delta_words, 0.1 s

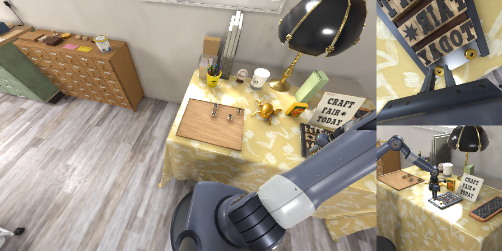R 674 704 305, 1 100 1, 81 -1 -58, 23. Base. Camera 751, 0 83 56, 100 0 0

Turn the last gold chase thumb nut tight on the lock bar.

R right 0 cw 25 tipleft 1 close 8 B500500500
